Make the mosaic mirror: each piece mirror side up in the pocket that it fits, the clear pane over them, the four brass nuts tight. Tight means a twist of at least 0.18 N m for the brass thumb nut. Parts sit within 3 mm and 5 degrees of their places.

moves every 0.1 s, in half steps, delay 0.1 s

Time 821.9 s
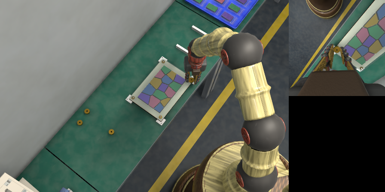C567 R544863422500600500400500494024e562706366

R501496498
hold
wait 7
R500496508
R498496519
R498498519
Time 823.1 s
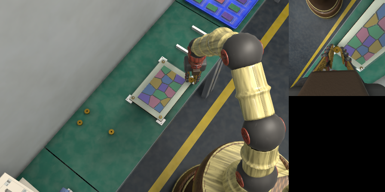C567 R544862423500600500400500494024e562707366

R499500515
R501500506
R502498500
R501500498
R500500498
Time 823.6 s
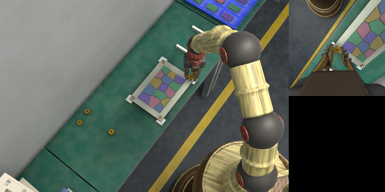C567 R544863427500600500400500494024e562708368

R500502498
hold
R501500498
R501502498
hold
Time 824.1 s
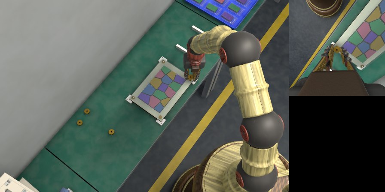C567 R544864427500600500400500494024e562709369

R501498496
hold
hold
R501498498500512500500
R501498498500528500500
R501498498500562500500
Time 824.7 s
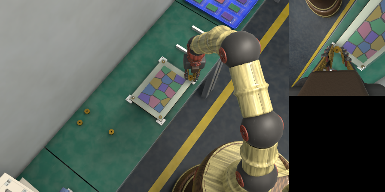C567 R544865427500600500400500497024e562709369

R501498498500592500500
R501498498500606498500
R500498498500610498500
R500498498500610500500
R501498498500610500500
